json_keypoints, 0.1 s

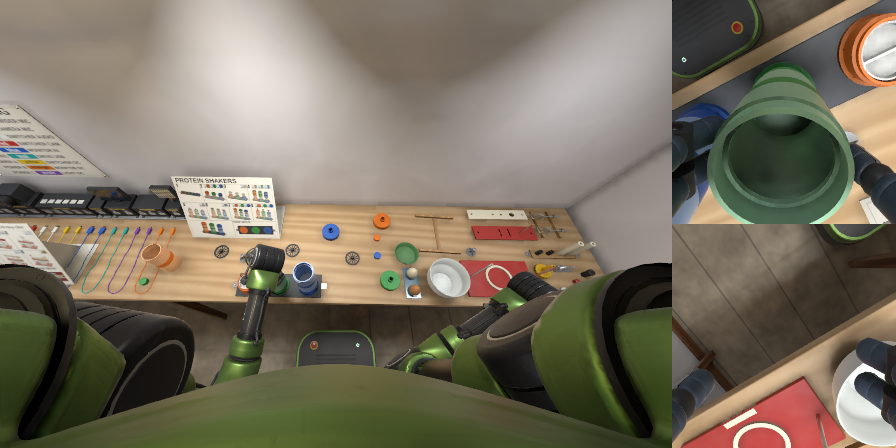R 190 -520 213, 0 0 -100, 48 88 0, 88, tips 0 -53 145, 12 52 147, -12 52 147. L 358 243 174, -1 0 -100, 55 84 -1, 70, tips 0 43 145, 12 -43 147, -12 -44 146. Base. Camera 98 0 968, 51 0 -86, 0 -100 0
{"right": {"points": [190.0, -520.0, 333.2, 164.1, -566.9, 213.1, 216.2, -472.7, 213.3], "thumb": [0.0, -52.8, 145.3], "index": [11.5, 52.2, 146.8], "middle": [-11.5, 51.7, 146.7]}, "left": {"points": [359.6, 243.0, 293.8, 382.8, 280.6, 173.5, 333.6, 205.5, 174.1], "thumb": [0.0, 43.1, 144.9], "index": [11.5, -43.4, 146.5], "middle": [-11.5, -44.1, 146.4]}, "base": [0.0, 0.0, 0.000]}

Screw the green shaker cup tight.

{"right": {"points": [190.0, -520.1, 333.2, 163.9, -567.4, 213.1, 216.4, -472.4, 213.3], "thumb": [0.0, -52.8, 145.2], "index": [11.5, 53.0, 146.7], "middle": [-11.5, 52.1, 146.7]}, "left": {"points": [359.4, 242.5, 294.5, 390.2, 263.6, 174.5, 327.9, 222.0, 174.5], "thumb": [0.0, 25.4, 142.4], "index": [11.5, -30.1, 144.8], "middle": [-11.5, -29.7, 144.7]}}
